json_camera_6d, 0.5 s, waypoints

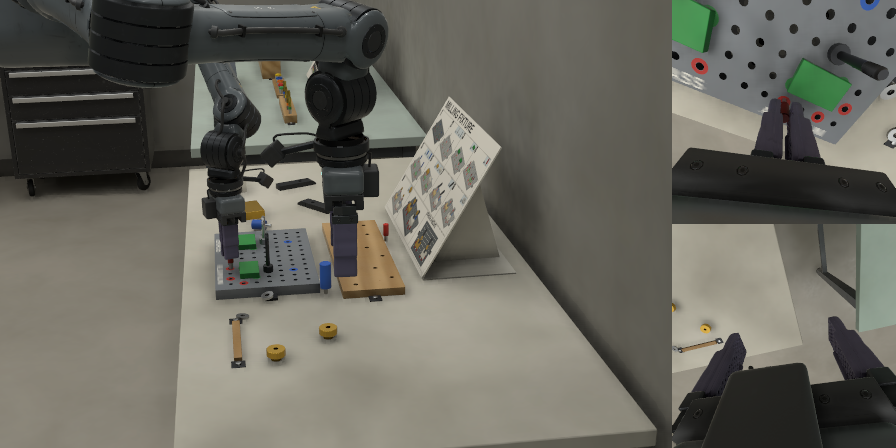R 10 36 1275, 2 93 35, 4 35 -93, 94. L -210 53 1942, 3 94 35, 38 32 -87, 10. Base. Camera 793, -2 -93 -35
{"right": {"position": [0.010, 0.036, 1.275], "rotation": [0.999, -0.034, 0.034, 0.044, 0.354, -0.934], "gripper": 0.094}, "left": {"position": [-0.210, 0.053, 1.942], "rotation": [0.926, -0.155, 0.345, 0.377, 0.316, -0.870], "gripper": 0.010}, "base": [0.000, 0.000, 0.000]}

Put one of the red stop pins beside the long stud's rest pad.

{"right": {"position": [0.009, 0.036, 1.275], "rotation": [0.999, -0.034, 0.034, 0.044, 0.354, -0.934], "gripper": 0.094}, "left": {"position": [-0.211, 0.054, 1.948], "rotation": [0.926, -0.150, 0.346, 0.377, 0.323, -0.868], "gripper": 0.000}, "base": [0.000, 0.000, 0.000]}
